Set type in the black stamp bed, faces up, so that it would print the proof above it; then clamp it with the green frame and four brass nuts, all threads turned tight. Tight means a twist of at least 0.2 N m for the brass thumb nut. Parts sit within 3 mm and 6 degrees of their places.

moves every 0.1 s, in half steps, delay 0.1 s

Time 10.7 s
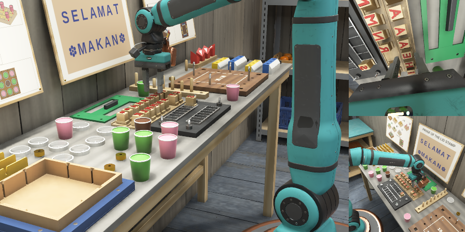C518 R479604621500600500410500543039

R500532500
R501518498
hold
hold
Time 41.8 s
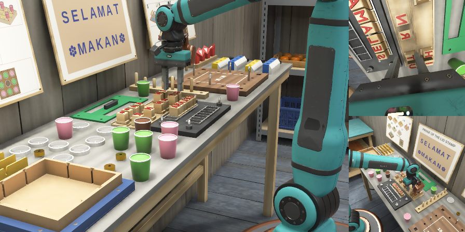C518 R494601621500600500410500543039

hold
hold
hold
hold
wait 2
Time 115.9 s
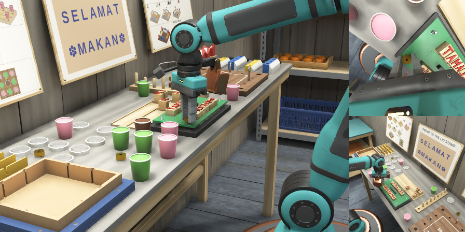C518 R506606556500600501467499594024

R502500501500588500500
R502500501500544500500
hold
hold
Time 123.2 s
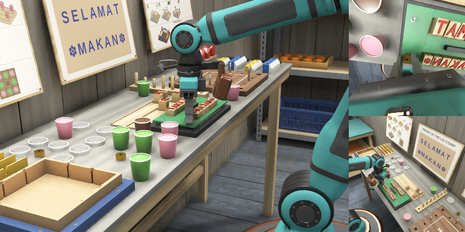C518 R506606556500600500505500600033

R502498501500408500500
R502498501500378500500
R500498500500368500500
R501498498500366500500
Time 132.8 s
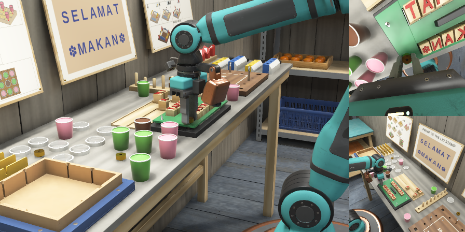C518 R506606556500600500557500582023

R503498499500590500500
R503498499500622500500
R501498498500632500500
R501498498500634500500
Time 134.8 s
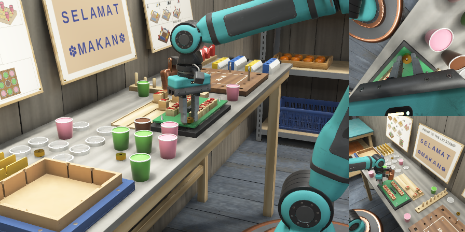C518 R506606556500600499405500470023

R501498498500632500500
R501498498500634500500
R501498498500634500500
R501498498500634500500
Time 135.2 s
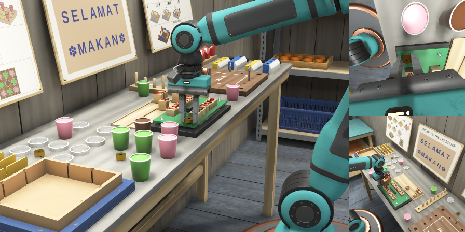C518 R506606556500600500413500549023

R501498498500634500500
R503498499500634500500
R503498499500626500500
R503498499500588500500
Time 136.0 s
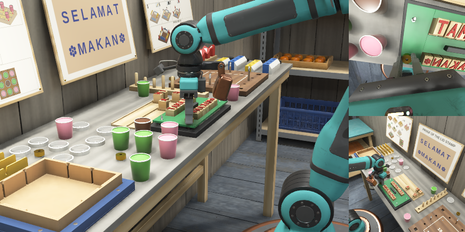C518 R506606556500600500506500600023

R503498499500496500510
R503498499500488500500
R501498498500450500500
R500498500500408500500
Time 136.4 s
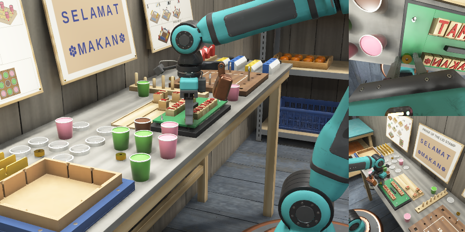C518 R506606556500600500501500600033

R500498500500378500500
R502498501500368500500
R503500499500368500500
R501500498500366500500
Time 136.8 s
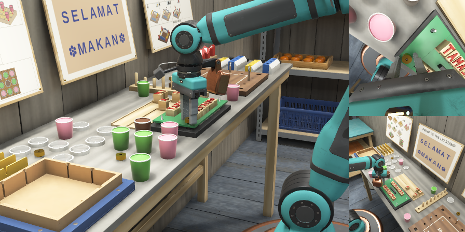C518 R506606556500600500435500576033

R501498498500366500500
R501498498502366501500
R503498499502366501500
R503498499500366500500
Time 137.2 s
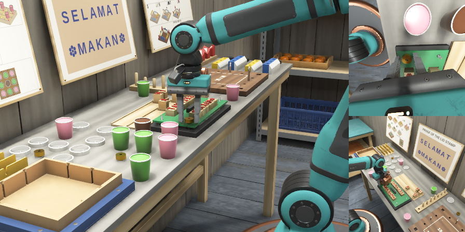C518 R506606556500600500400500505033

R502498501500366500500
R500498500500368500500
R501498498499368502500
R503498499499366502500
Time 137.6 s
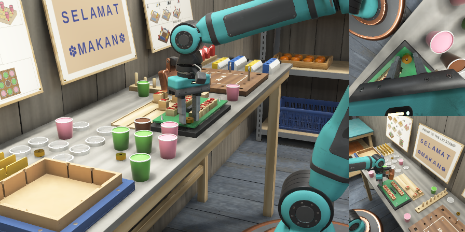C518 R506606556500600500428500430033

R503498499500366500500
R502498501500366500500
R500498500500366500500
R502498501500366500500
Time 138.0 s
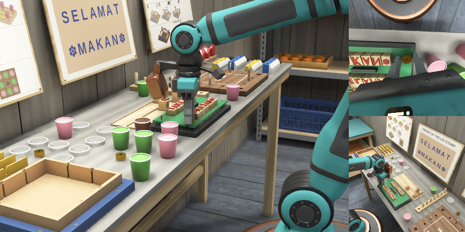C518 R506606556500600500502500400033

R503498499500366500500
R503498499500366500500
R501498498500366500500
R500498500500366500500
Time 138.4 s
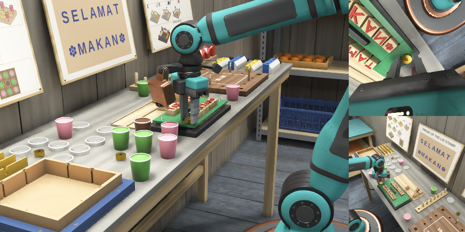C518 R506606556500600500575500434033

R500498500500366500500
R502500501500368500500
R503500499501368498500
R503498499501366498500
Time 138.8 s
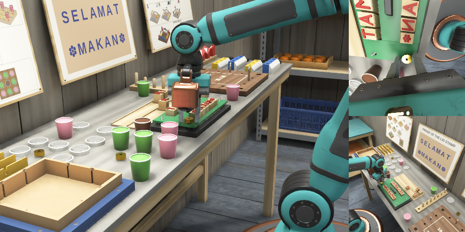C518 R506606556500600500600500509033

R501498498501366498500
R500498500500374500482
R500498500500414500500
R502498501500466500500
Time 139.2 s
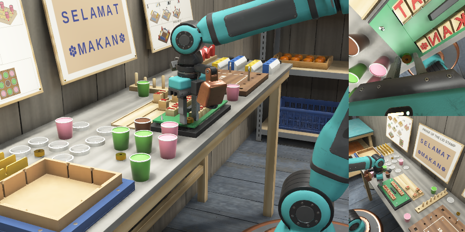C518 R506606556500600500564500577024

R500498500500536500500
R501498498500588500500
R501498498500622500500
R501498498500632500500
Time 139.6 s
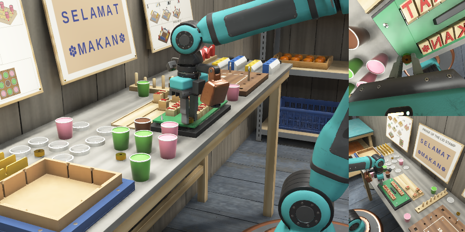C518 R506606556500600500579500561023

R503498499500634500490
R503498499500634500500
R503498499500634500500
R503498499500634500500
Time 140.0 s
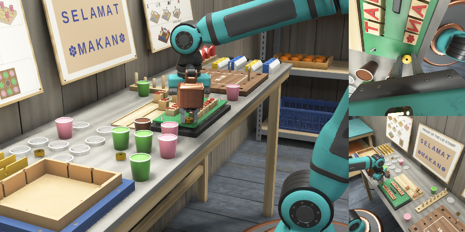C518 R506606556500600500599500483023

R503498499500632500500
R503498499499632502500
R503498499499634502500
R503498499499634502500
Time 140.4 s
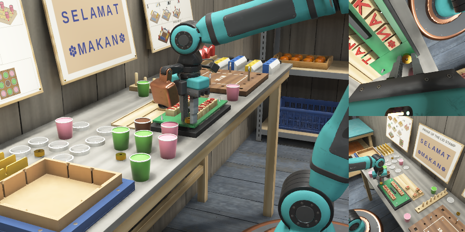C518 R506606556500600500556500417023

R503498499500634500500
R503498499500634500500
R501498498500634500500
R501498498500634500500
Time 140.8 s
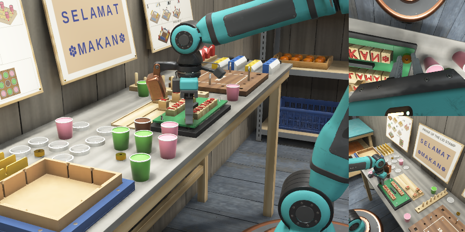C518 R506606556500600500477500403023

R501498498500634500500
R501498498500634500500
R501498498500632500500
R501498498500630500500
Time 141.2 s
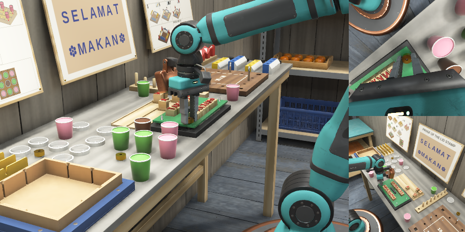C518 R506606556500600500413500451023

R501498498500610500500
R501498498500590500500
R501498498500574500500
R501498498500568500500
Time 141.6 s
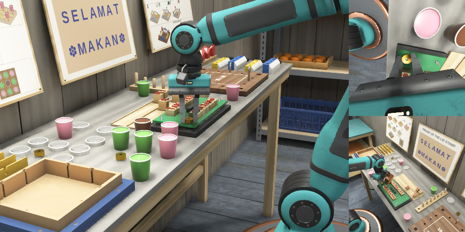C518 R506606556500600500401500514023

R501498498500566500500
R501498498500564500500
R501498498500498500500
hold
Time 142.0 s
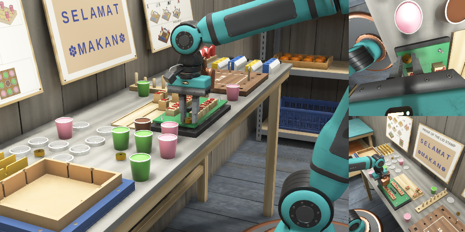C518 R506606556500600500413500549023

hold
hold
hold
R502498501500516500500
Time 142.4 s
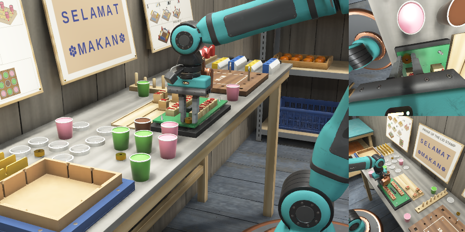C518 R506606556500600500407500538023

R502498501500532500500
R502498501500534500500
hold
hold
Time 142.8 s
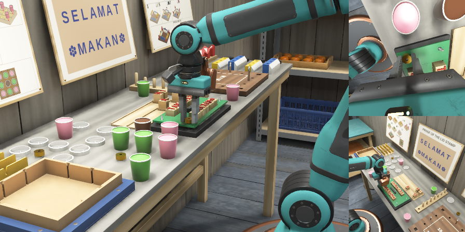C518 R506606556500600500414500550023

R501498498
hold
R501498498500504500500
R501498498500514500500
R501498498500526500500
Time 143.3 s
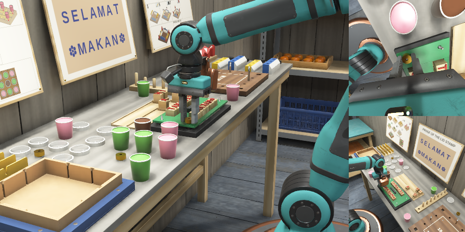C518 R506606556500600500415500552023

R501498498500524500500
hold
hold
R502498501
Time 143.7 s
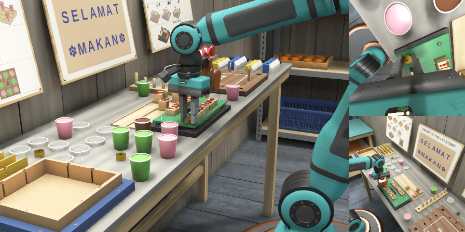C518 R506606556500600500421500561024

hold
R502498501500506500500
R502498501500526500500
R503498499500548500500
R503498499500562500500
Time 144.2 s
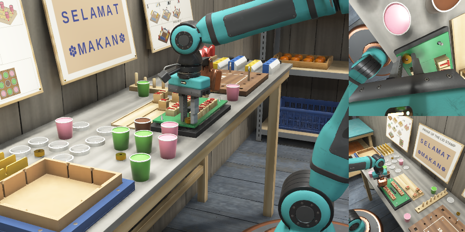C518 R506606556500600500426500567024

R501498498500564500500
R501498498500562500500
R501498498500562500500
R503498499500562500500
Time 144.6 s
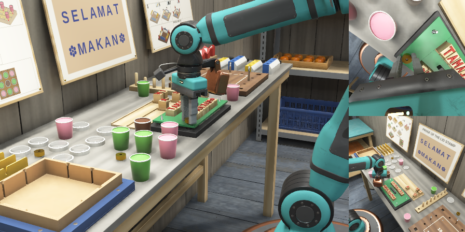C518 R506606556500600500456500590025

R503498499500562500500
R503498499500562500500
R501498498500558500500
R500498500500542500500
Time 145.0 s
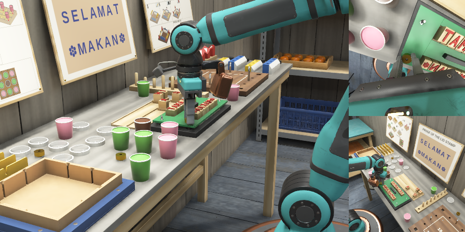C518 R506606556500600500492500600024

hold
hold
hold
hold
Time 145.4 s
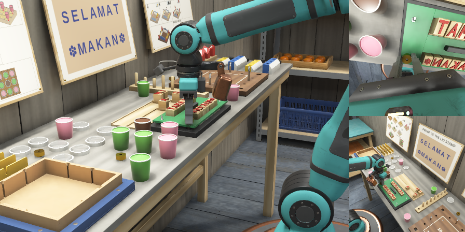C518 R506606556501600500505500600025

R503498499500500500510
R503498499500490500508
R503498499500454500500
R500498500499412502500
R500498500499384502500
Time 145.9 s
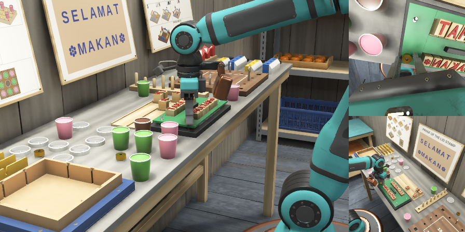C518 R506606556501600500490500600033

R501500498500374500500
R503500499502370501500
R503498499502370501500
R503498499502370501500
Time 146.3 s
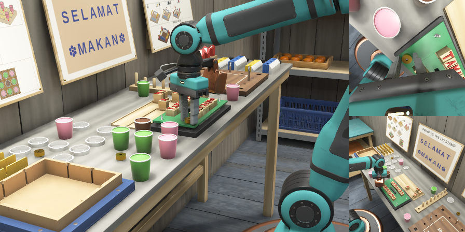C518 R506607556500600500424500565033

R501498498500372500500
R500498500500370500500
R500498500500370500500
R503498499500370500500
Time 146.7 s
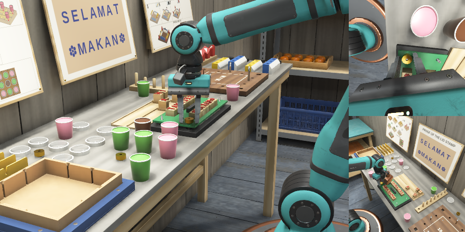C518 R506606556500600500400500491033

R503498499500378500482
R503498499500418500500
R502498501499466502500
R500498500499514502500
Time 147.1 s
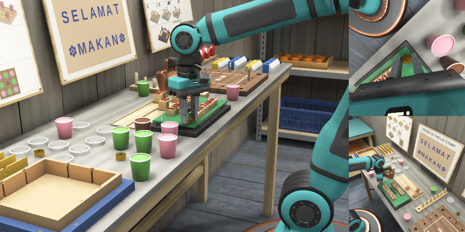C518 R506606556500600500426500433025

R500498500499546502500
R503498499500564500500
R503498499500572500500
R503498499500572500500
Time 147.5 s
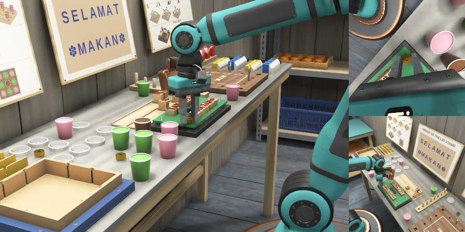C518 R506606556500600499411499454025

R502498501500572500500
R502498501501570498500
R503498499501570498500
R503498499501572498500
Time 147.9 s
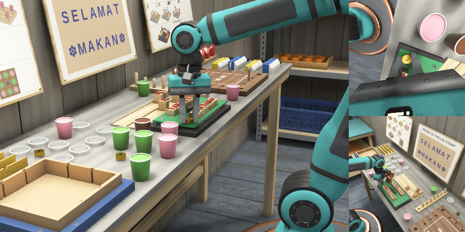C518 R506606556500600500400500496025

R501498498500570500500
R503498499500556500500
R503498499500540500500
R502498501500528500500
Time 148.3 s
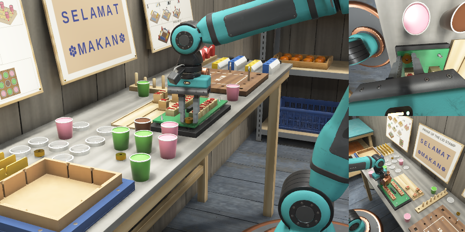C518 R506606556500600500406500534025

R503498499500524500500
R503498499500522500500
R501498498500526500500
R501498498500538500500
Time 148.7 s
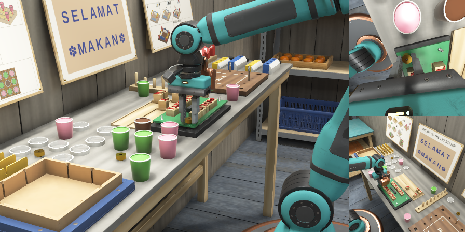C518 R506606556500600500412500548024

R503498499500554500500
R502498501500564500500
R502498501500572500500
R503498499500572500500
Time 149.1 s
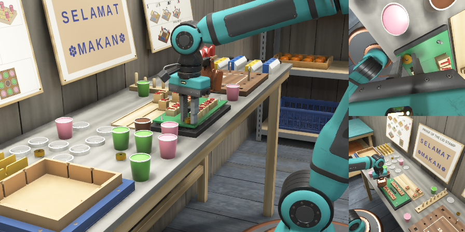C518 R506606556500600500432500573025

R501498498500570500500
R501498498500556500500
R501498498500540500500
R503498499500528500500
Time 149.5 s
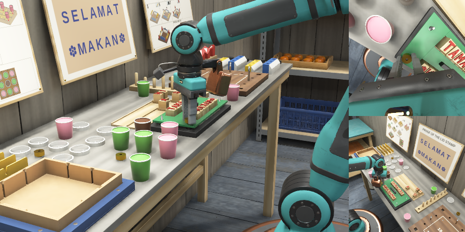C518 R506606556500600500465500594025

R503498499500524500500
R503498499500522500500
R501498498500526500500
R501498498500538500500
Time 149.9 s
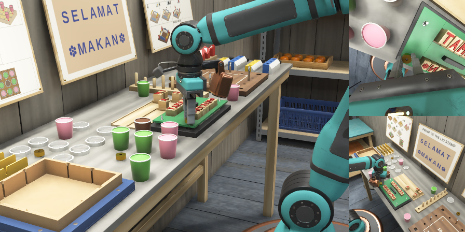C518 R506606556500600501480499598023

R500498500500550500500
R503498499500544500500
hold
hold
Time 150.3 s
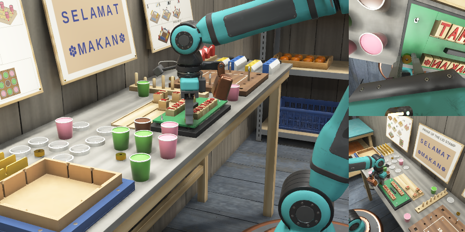C518 R506606556500600501504499600025

hold
hold
R501498498500500500510
R501498498500490500508
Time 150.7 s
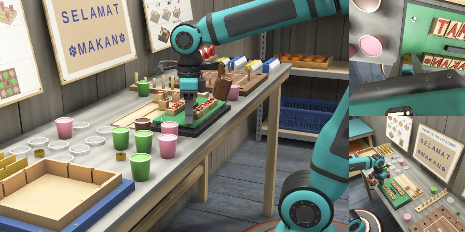C518 R506606556500600501505499600025

R502498501500452500500
R502500501500412500500
R502500501500384500500
R501498498500374500500
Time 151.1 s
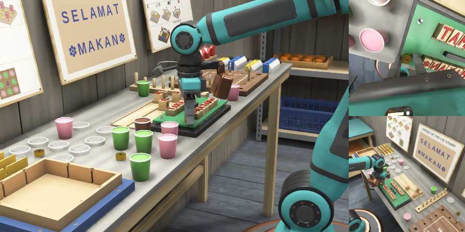C518 R506606556500600500472500596033

R501498498500370500500
R501498498500370500500
R501498498500370500500
R502498501500372500500
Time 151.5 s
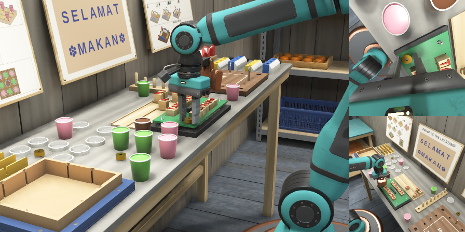C518 R506606556500600500412500548033

R502498501500372500500
R502498501500370500500
R501498498500370500500
R501498498499378502482
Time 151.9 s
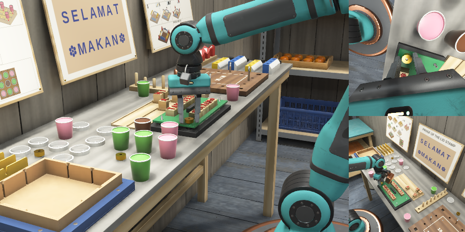C518 R506606556500600500404500471033

R501498498499418502500
R503498499499464502500
R503498499502514501500
R503498499502546501500
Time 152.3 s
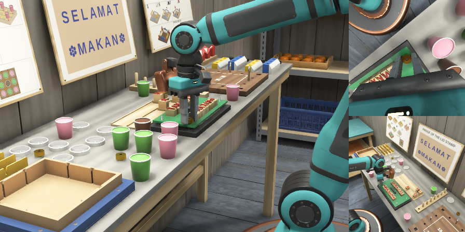C518 R506606556500600500426500433025

R500498500500566500500
R500498500500572500500
R502498501500572500500
R503498499500570500500
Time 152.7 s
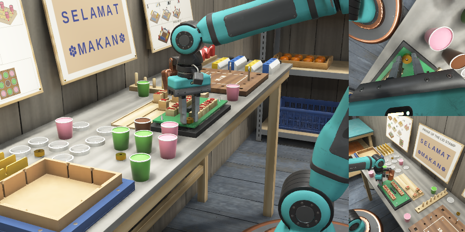C518 R506606556500600500406500465025

R503498499500570500500
R503498499500570500500
R502498501500572500500
R503498499500570500500
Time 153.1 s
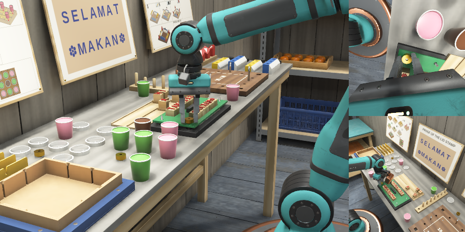C518 R506606556500600500400500507025

R503498499500556500500
R501498498500540500500
R501498498500528500500
R503498499500524500500
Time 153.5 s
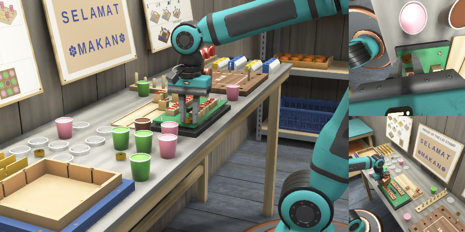C518 R506606556500600500408500538025

R502498501500522500500
R502498501500526500500
R503498499500538500500
R501498498500554500500
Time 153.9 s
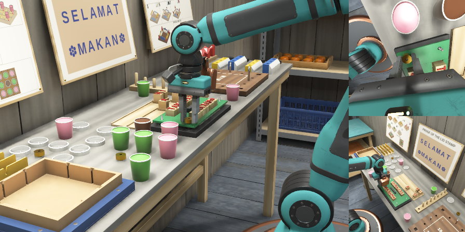C518 R506606556500600500414500552024

R501498498500564500500
R503498499500572500500
R502498501500572500500
R503498499500570500500
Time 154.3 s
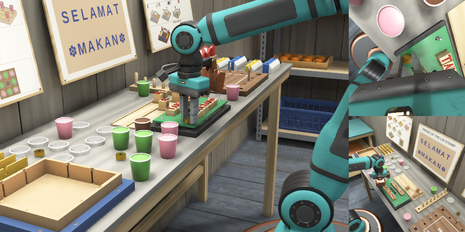C518 R506606556500600501440499580025

R501498498500556500500
R501498498500540500500
R503498499498528499500
R503498499498524499500
